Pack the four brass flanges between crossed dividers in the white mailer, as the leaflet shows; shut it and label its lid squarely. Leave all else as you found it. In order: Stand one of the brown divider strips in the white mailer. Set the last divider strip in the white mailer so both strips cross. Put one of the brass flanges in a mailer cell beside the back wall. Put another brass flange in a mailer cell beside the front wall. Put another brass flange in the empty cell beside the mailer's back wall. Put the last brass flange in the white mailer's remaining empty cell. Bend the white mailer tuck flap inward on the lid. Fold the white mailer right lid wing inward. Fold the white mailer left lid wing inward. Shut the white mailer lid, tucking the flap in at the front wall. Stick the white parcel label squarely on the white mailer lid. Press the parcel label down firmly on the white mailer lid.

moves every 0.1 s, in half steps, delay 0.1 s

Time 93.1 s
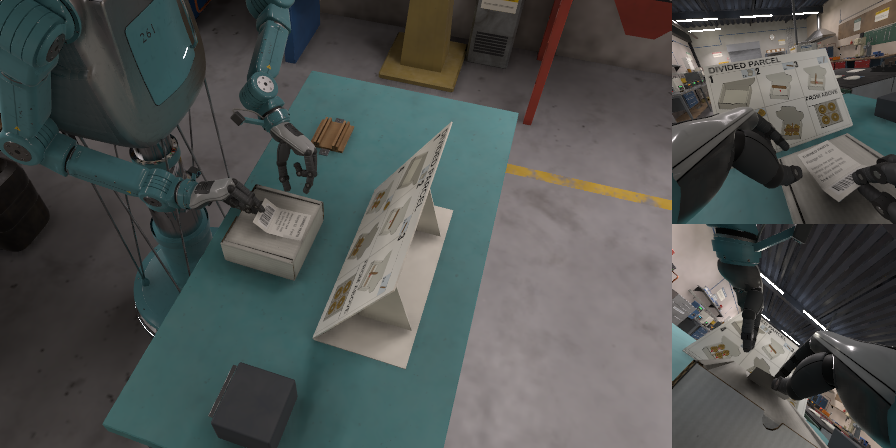C551 R452742453580557480553418479000t516542624i517553625m506545563e336708478 L474736465495580440408520535017t515476625i516431626m506457574e458689574

hold
R492500504500504500500 L491508478e495500476
R484500509500508500500 L481516455e483506453
R480500511500510500500e489490530 L476520445e476510443
R482500509500510500500e489490524 L478518451e474510449
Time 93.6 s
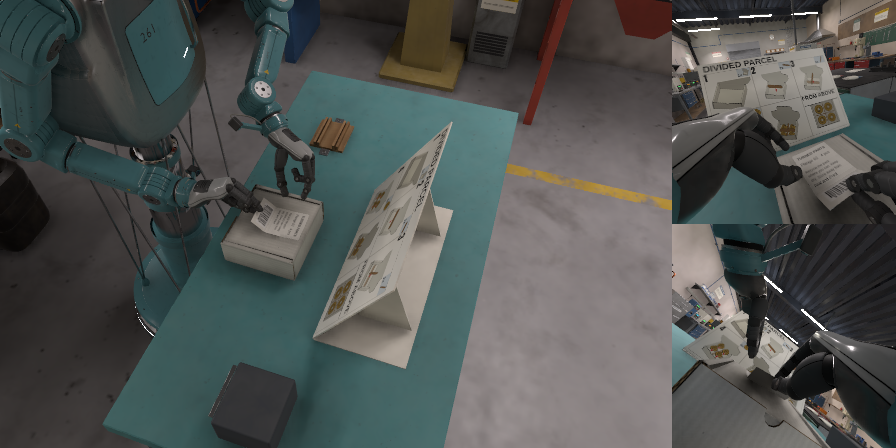C551 R450742454579557477553418477000t516542624i517553625m506545563e334707482 L471738459495580440408520535017t515476625i516431626m506457574e455690566

R490500508 L487510470e483504467
L496504490
hold
hold
hold
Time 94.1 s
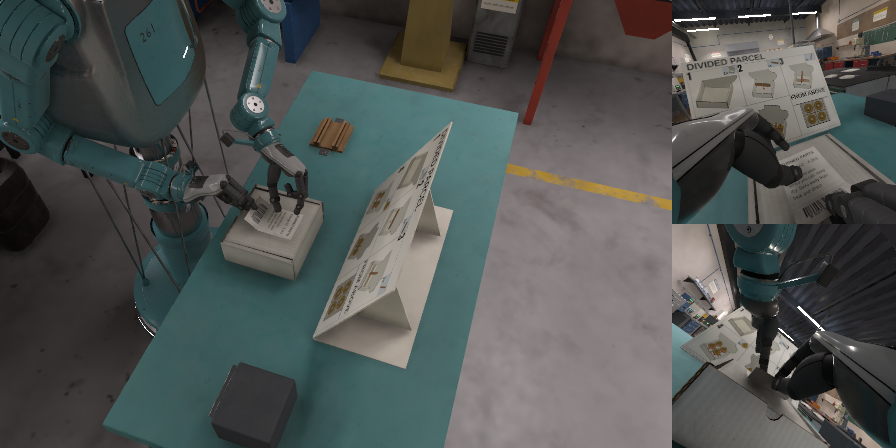C551 R448742456578557475552418475000t516542624i517553625m506545563e334706484 L469741454495580440408520535017t515476625i516431626m506457574e453691562

Rt501504499i501496499 L500514498
Rt499500500i500499500 L500528498
Rt500499500i500501500 L500524500
Rt500498500i499502500 L500510504
Rt501498500i500503500 L502508508
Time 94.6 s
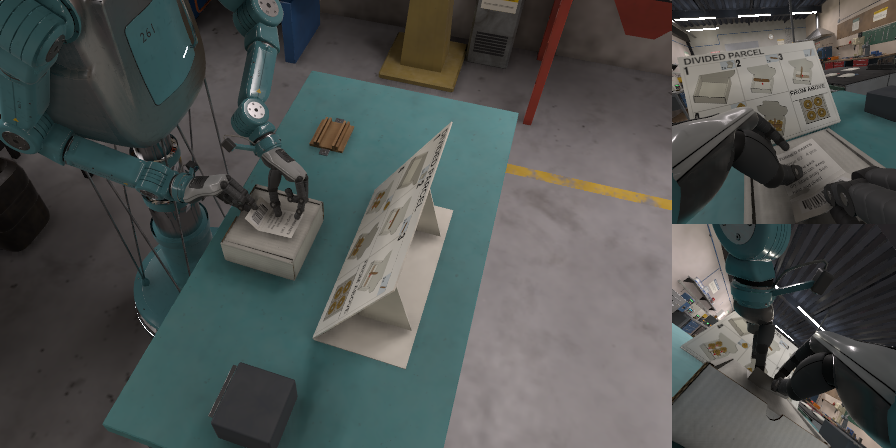C551 R448742456578557475552418475000t515540624i517554625m506545563e334706484 L469744454495580440408520535017t517475625i516431626m506457574e451693562

Rt500498500i499504500 L504506508t497501500
Rt500493500i499505500m500500502 L508504508
Rt499493499m500499507 L514502506t495502500
Rt499492499i499503500m500500505 L526502499t494502499
Rm500500503 L536502491t494501499
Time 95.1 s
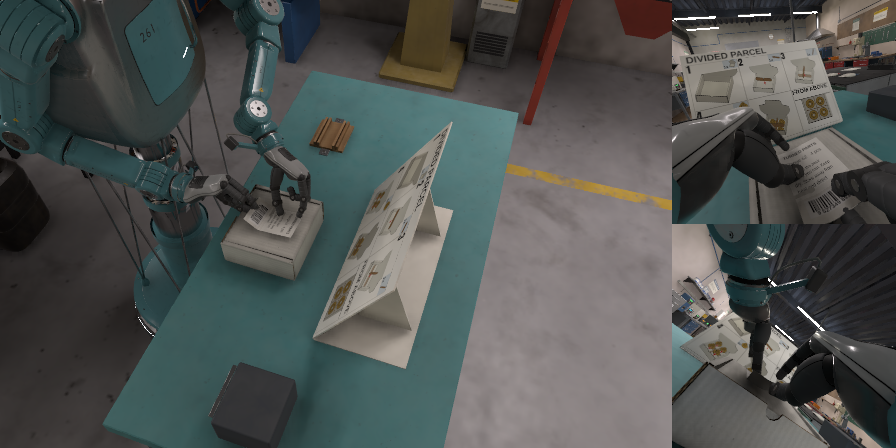C551 R448742456578557475552418475003t516533624i516559625m506544567e334706484 L470744455494580440408520535017t518476625i516431626m506457574e451693563

Rm500499504 L540502487t494500499e509484480
Rt500499500i500501500 L536502485t494500500e507484476
Rt500500501m500499504 L519504477e495490470
L499504466e483496461
Rt500501501m500501502 L487506460e475498455
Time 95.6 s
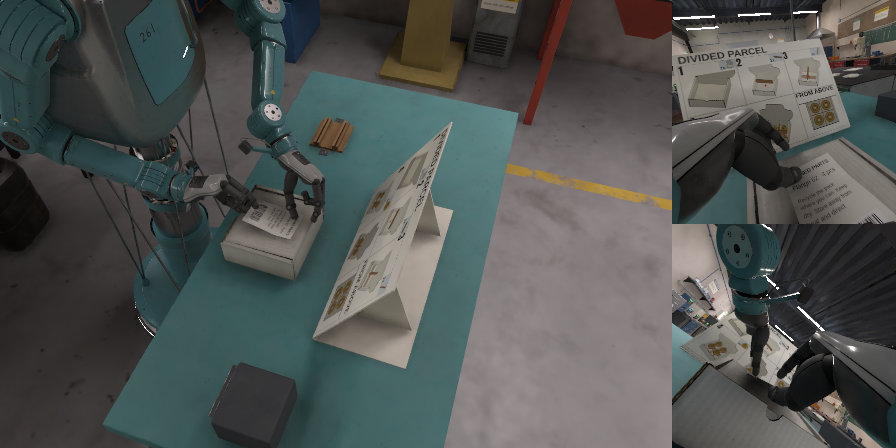C551 R448742456578557475552418476007t515530624i516561625m506543573e334706484 L477744449494580440408520535016t513475624i516431626m506457574e452689556

Rt500502500 L483506455e474498453
R500500498t500502500 L483508455e472496451
R500500498t500502500 L481508461t500503501
L471506481t500504501
Rt500502500 L464508503t501505501
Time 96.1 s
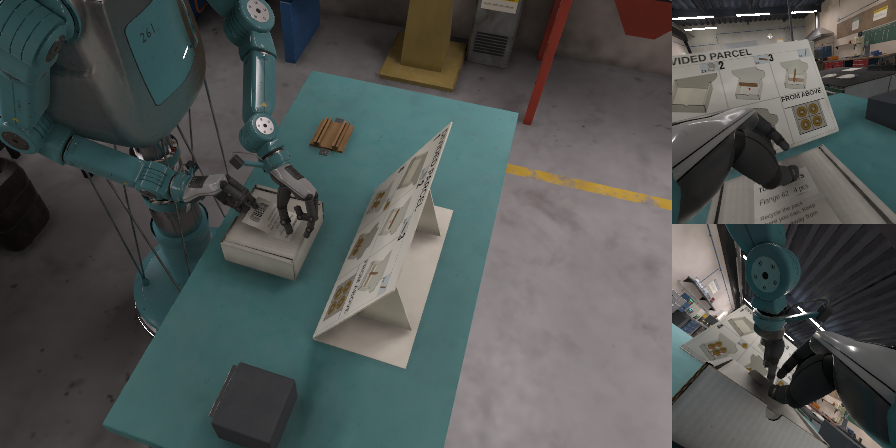C551 R448742456578557475552418475005t515532624i516561625m506544574e333706484 L472744440495580441408520535013t513472623i516431626m506457574e446688546

L475506521t500507502
L493504532
L505504534t498507501
L507506534
L503506532
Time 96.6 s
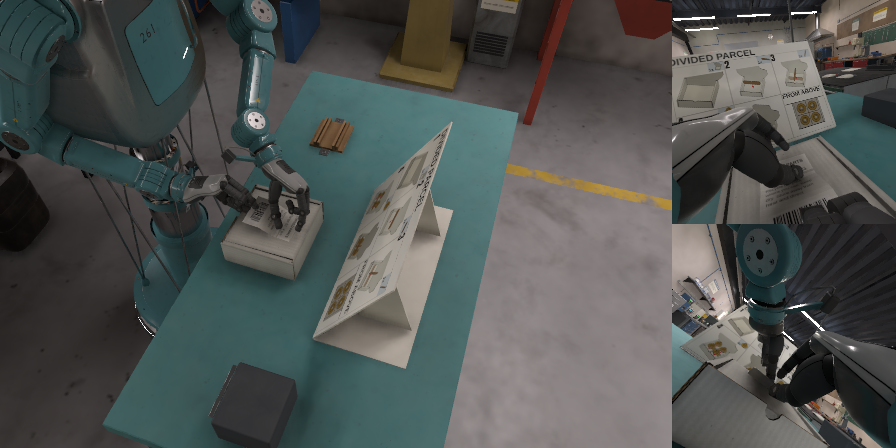C551 R448742456578557475552418475004t515534624i516561625m506544574e333706484 L470744447495580440408520535018t517476625i516431626m506457574e449691554

L497506530e511504528
Rt500499500 L493504530t495505500e511502526
L493504528
R498500502 L495506520t493508501
R496500502 Lt493510501
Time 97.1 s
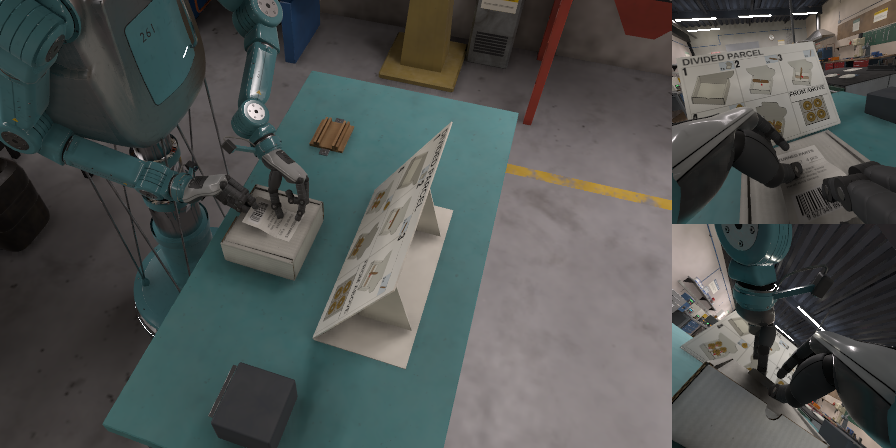C551 R448742456578557475552418475005t515532624i516561625m506544574e333706484 L469744453495580440408520535015t517474624i516431626m506457574e451692561

R496500502e494500494 Lt494508501
R492500502t499501500e490498492 Lt495506500
R492498502e490498492 Lt495505500
R490498504e490496494 Lt495504500
R484498507e484492493 Lt495502500
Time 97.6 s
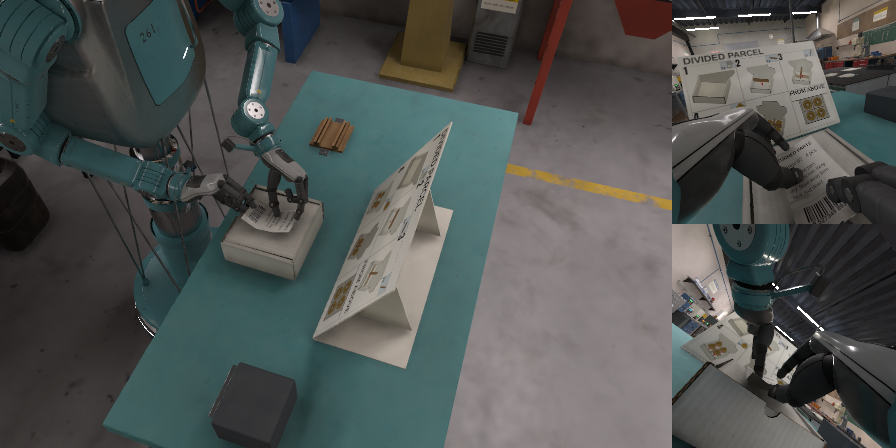C551 R446742456578557475552418475005t515532625i516561625m506544574e331705482 L469744453494580440408520535021t515480625i516431626m506457574e451692561

R476498509e478488495 Lt495501500
R472496509e476486499 Lt495499500
R470496507e476486499 L500508504
R468494491t501500500 L494508514t496498500
R465486471t500497500i499503501 L483508525
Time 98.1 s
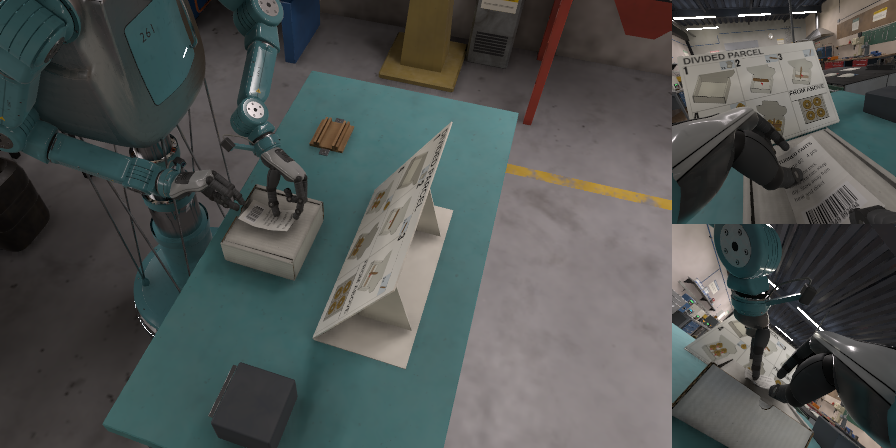C551 R439741457578557475552418475004t515533625i516561625m506544574e325702481 L468744454494580440408520535018t515476625i516431626m506457574e451693562

R468468443t500491500i499509501 L471508529
R475452421t500487500i499513500 L461506525
R481444409 L455506519e489514516
R481442405 L456508511t496505500e488512508
R481442405i500502500 L462508485t497506500e483508481
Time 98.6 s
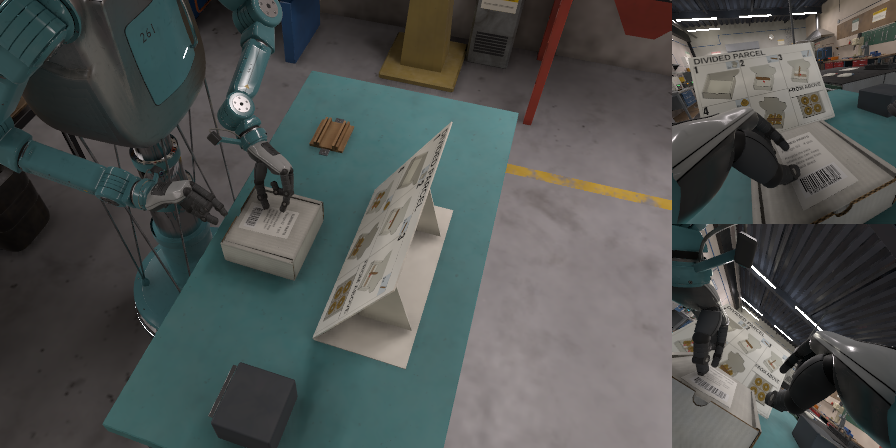C551 R432729437578557475552418476023t515520625i515574625m506544574e317697469 L459744459495580440408520535013t514472624i516431626m506457574e449696567

R483446411 L467506457
R490466444 L472506439t499508501e458512443
R497488478 L480506437t499508501e456510443
L512506452t500508502
L541502469
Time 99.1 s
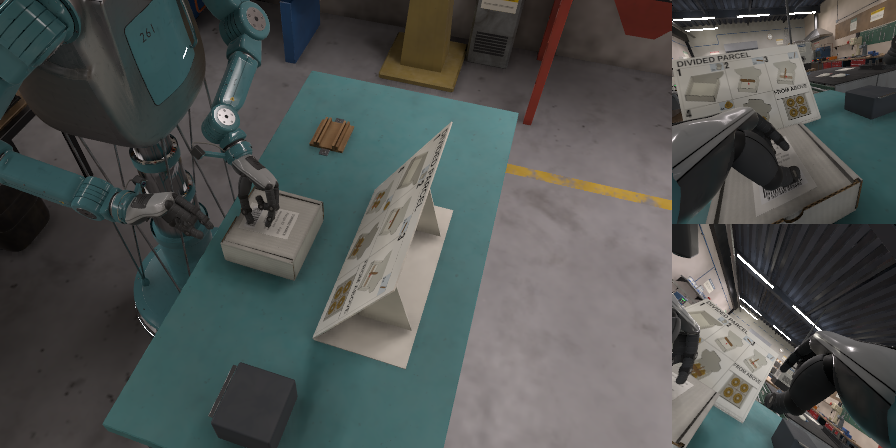C551 R430721425578557475552418475024t515520625i515574625m506544574e314694462 L454744447494580440409520535019t514477624i516431626m506457574e442697555

L544484491
L528464513t498503500i500497500
L523446543t500504499i499492500e542488547
L530444571t502502499i500493500e552486572
L535444583t502500499e553482586
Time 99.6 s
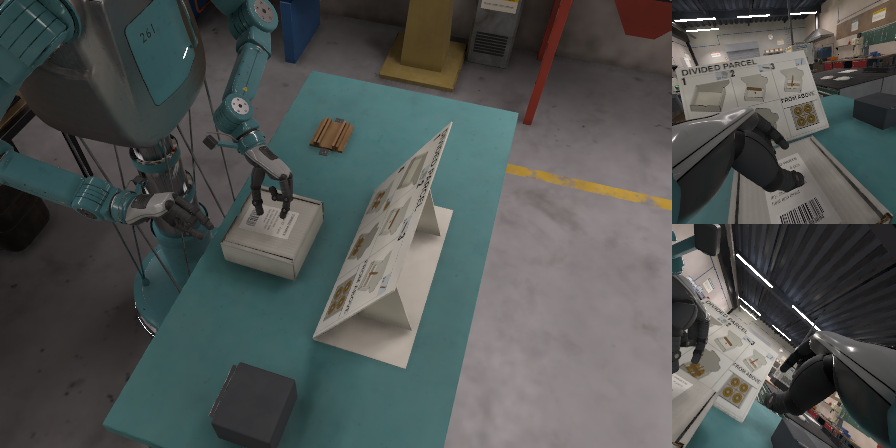C551 R430721425578557475552418475024t515519625i515574625m506544574e314694462 L463735454495580440408520535029t514484625i515425626m506457574e451694563

L535444587e549478590
L535444589500500500500e543472589
L533446583e535470585
L522466553e520478553
L507488520
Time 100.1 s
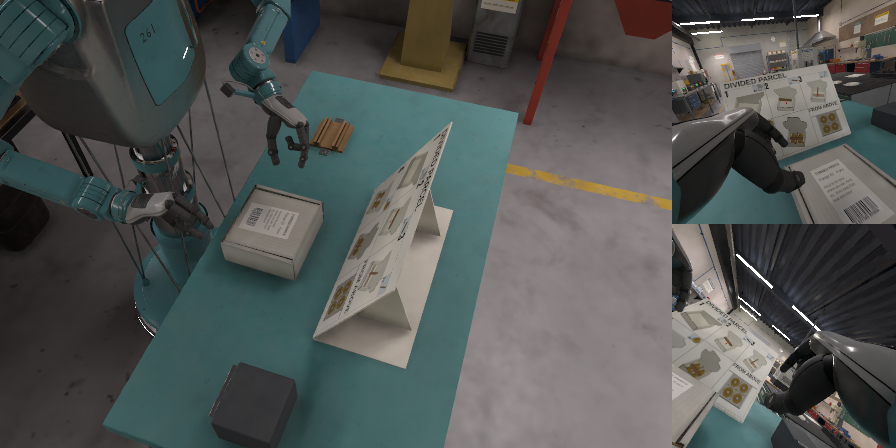C551 R430721425578557475552418476024t515519625i515574625m506544574e314694462 L471722474495580440408520534028t515483624i515423626m506457574e460687584

hold
hold
hold
L491524472t500495500i500506500
L482548443
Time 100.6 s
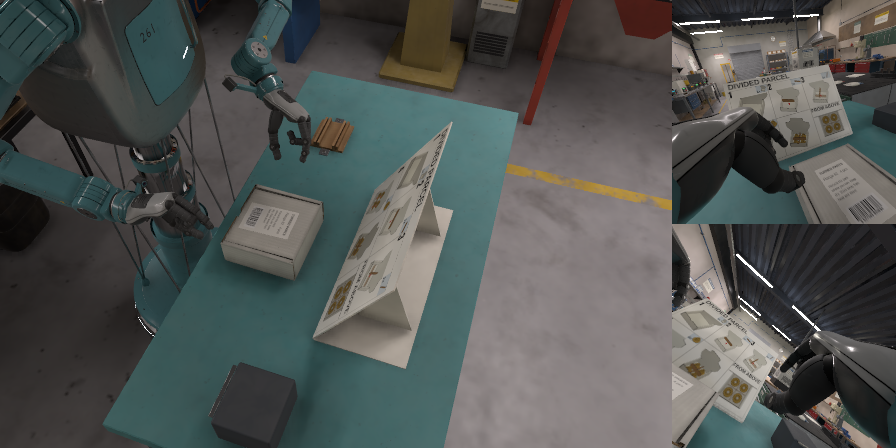C551 R430721425578557475552418476024t515519625i515574625m506544574e314694462 L470723472495580440408520535027t515483624i515424626m506457574e460688582

L474558429t500495500i500506500e468528429
L474556431t500496500e466522429
L476556433t500498500i500504499e460522429
L478554437t500494499i500508498m500500498e458518433
L483546455t500501500i500501500m500499500e466514451
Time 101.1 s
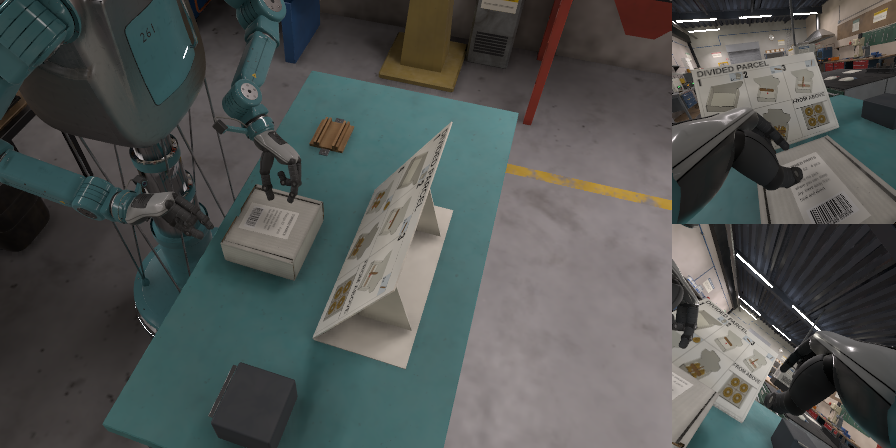C551 R430721425578557475552418475024t515519625i515574625m506544574e314694462 L464738454495580440408520535017t515477624i516433625m506457574e450694564

L491536478t500497500i500503500e477510473
L496530490t500501501i500496501
L498526494m500500501
L498516496
hold
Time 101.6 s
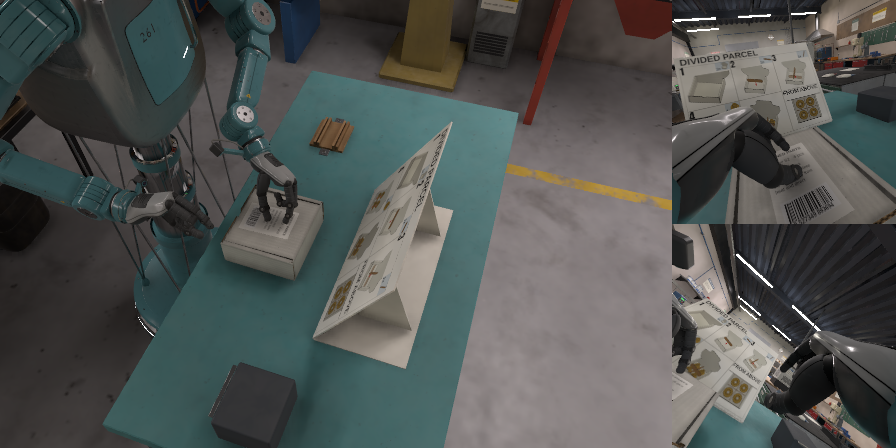C551 R430721425578557475552418476024t515519625i515574625m506544574e314694462 L463745451495580440408520535015t517474624i516431625m506456574e446696559

Lt498503500
Lt497503500i499500500
Lt497504500
L500506504
L498504510t496504501
L493504518t495505501
L491504528
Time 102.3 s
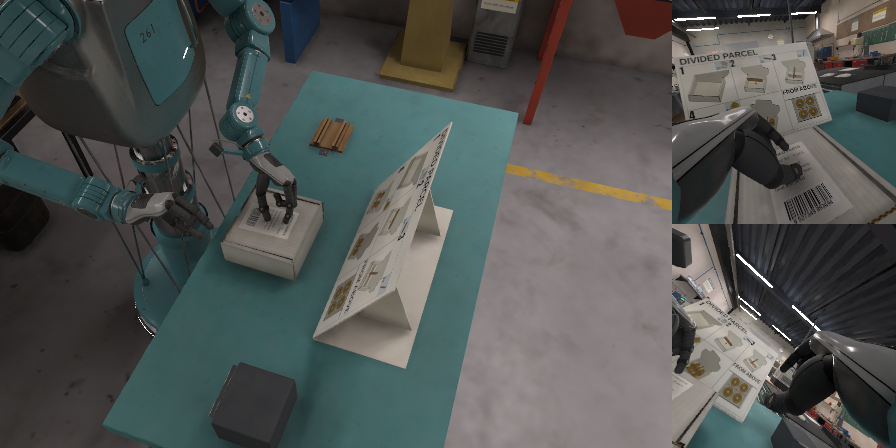C551 R430721425578557475552418475024t515519625i515574625m506544574e314694462 L462745452495580440408520535015t517474624i515431625m506456575e446697561

L489504536t495506501
L489506538
L479506533t495505500e501508530
L463506527t495505500e493510522
L458508505e484512499
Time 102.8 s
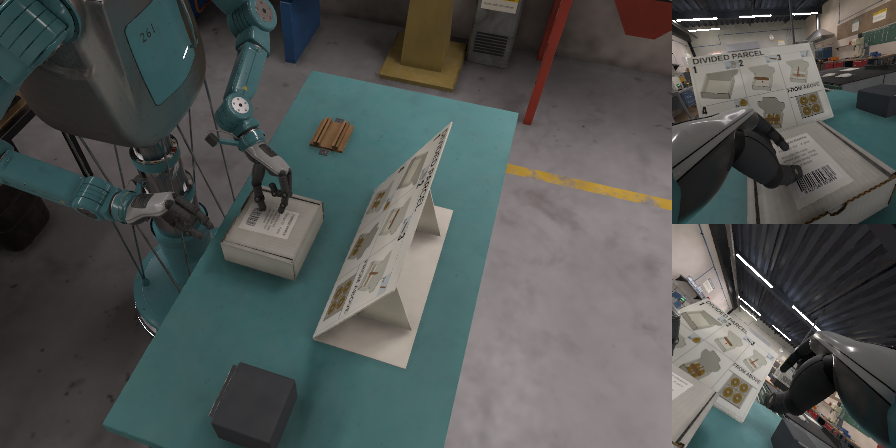C551 R430721425578557475552418476024t515519625i515574625m506544574e314694462 L458744460495580440408520534016t516475624i515431625m506456575e446699569

L465508471e479508469
L474506447t496507501e476502445
L476508437t497507501e472496437
L494508446t498507501
L523508465
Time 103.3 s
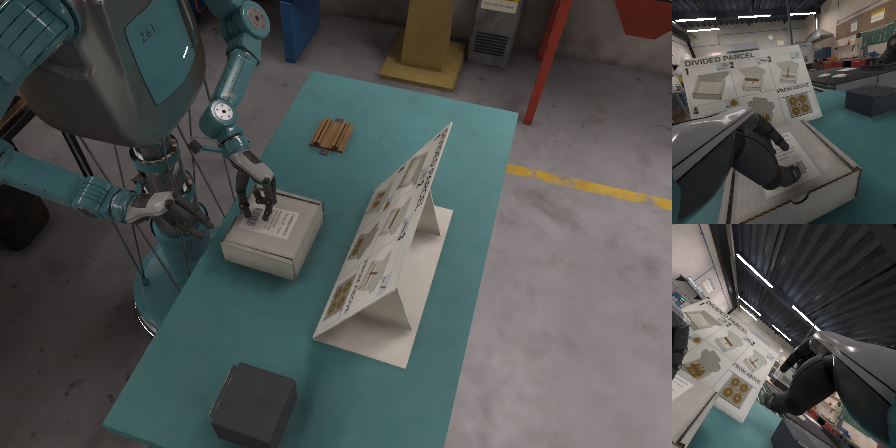C551 R430721425578557475552418476024t515519625i515574625m506544574e314694462 L451744451495580440408520535017t513475624i515431625m506456575e442700560

L547506477t499506501
L557508482t498502501
L559508482t497498500
L559506484t495496500e511478476
L558506486t495494499e513476474
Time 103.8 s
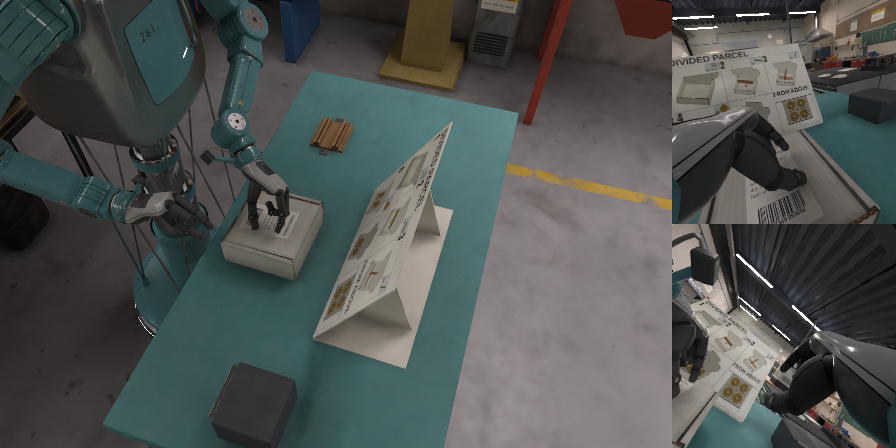C551 R430721425578557475552418476024t515519625i515574625m506544574e314694462 L461744443494580440408519535025t518483625i515431625m506456575e443694551

L561506484t494493499
L552506502t494493499
L539506533t493494499
L532506557
L528506567t494498499
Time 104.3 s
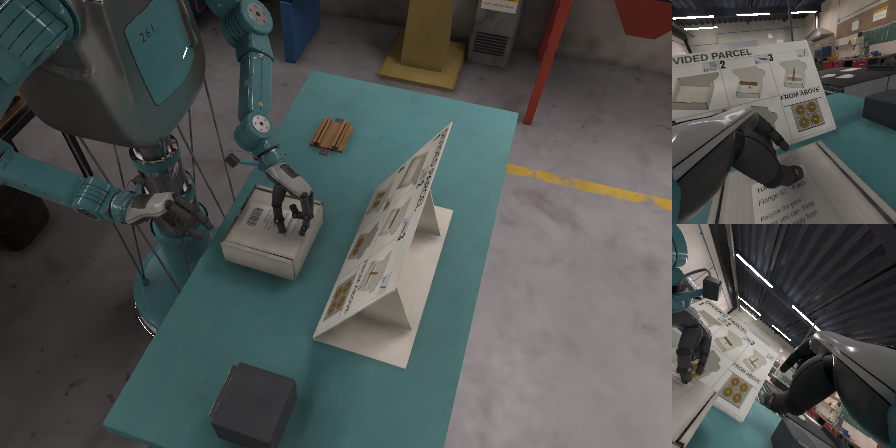C551 R430721425578557475552418475024t515519625i515574625m506544574e314694462 L473744445495580440408520535015t516474624i515431625m506456575e448692554

L508506556e520510557
L479506537t495502500e507512542
L455506525e493518530
L445506520t496506501e487522524
L457496521t498507501e493514522
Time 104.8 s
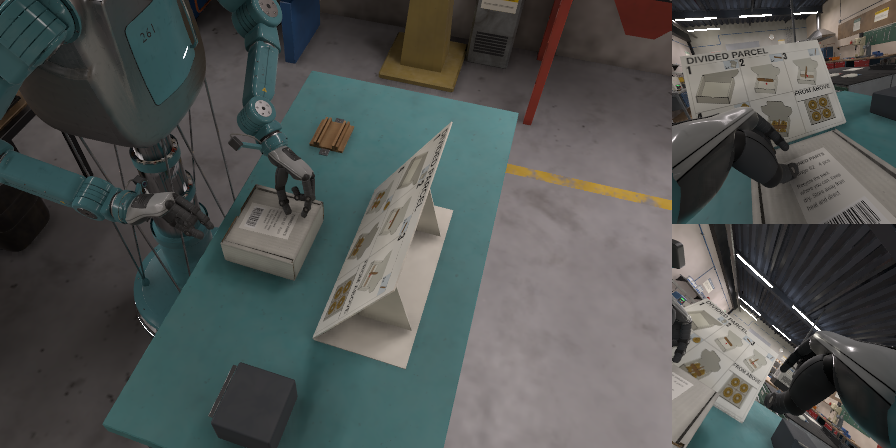C551 R430721425578557475552418476024t515519625i515574625m506544574e314694462 L471744455495580440408520535011t513470623i515431625m506456575e450695564

L479478515t498509501e505500520
L501458522t501510501i500496500e521488527
L513442538t503511500i500490500e535480543
L520436555t504508500e538476557
L524434563e538470563
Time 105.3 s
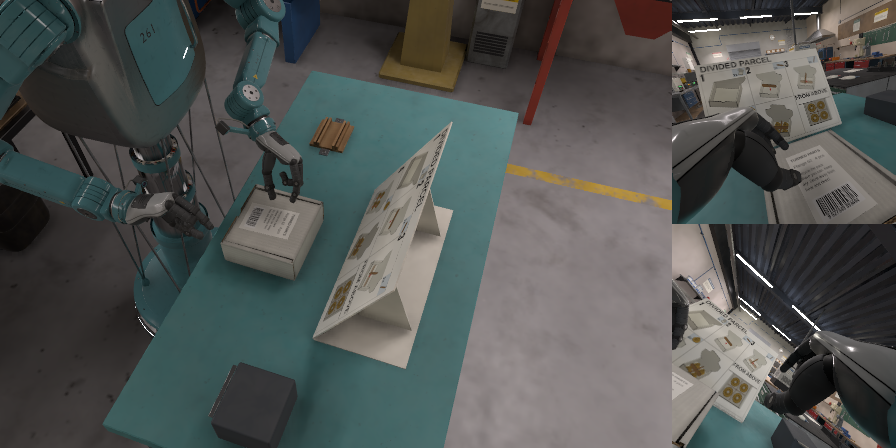C551 R430721425578557475552418475024t515519625i515574625m506544574e314694462 L467736462495580440408520534025t512481625i515427626m506456575e453694571

L526432565e538466565
L526432565e534462567
L520448551e524470551
L509474526e511484524
hold
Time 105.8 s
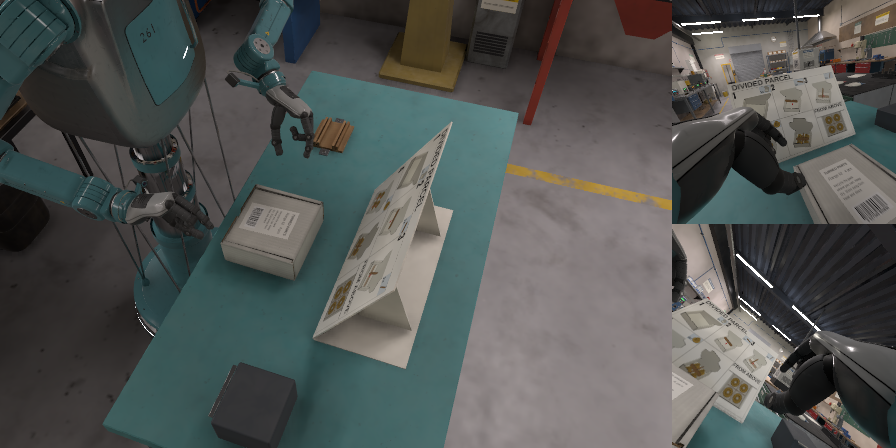C551 R430721425578557475552418476024t515519625i515574625m506544574e314694462 L473719478495580440408520534032t515486624i515421625m506456575e462686589

hold
hold
hold
hold
hold
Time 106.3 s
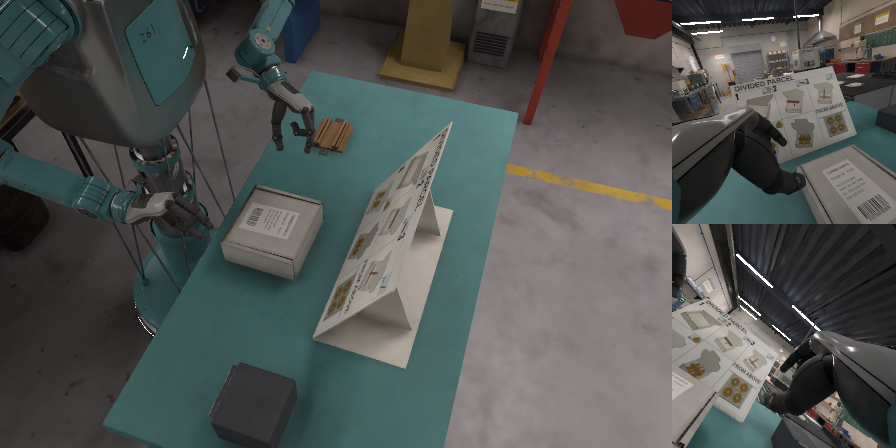C551 R430721425578557475552418476024t515519625i515574625m506544574e314694462 L473719479495580440408520535032t515486624i515421625m506456575e462686589

hold
hold
hold
hold
hold
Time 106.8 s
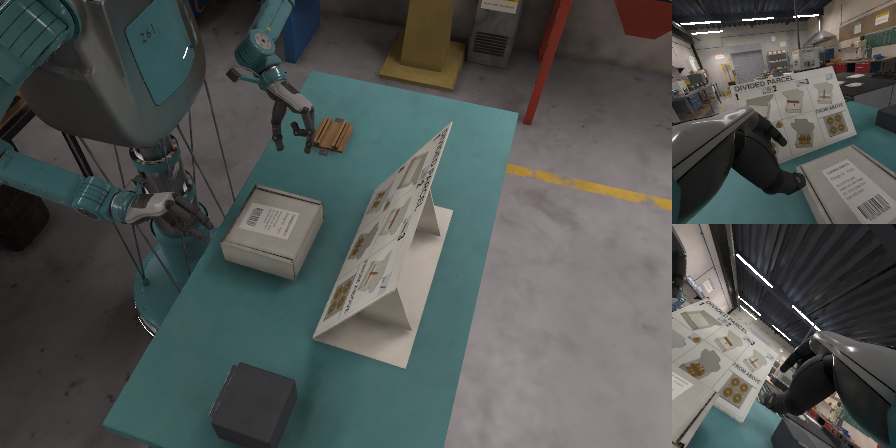C551 R430721425578557475552418475024t515519625i515574625m506544574e314694462 L473719479495580440408520535032t515486624i515421625m506456575e462686589

done
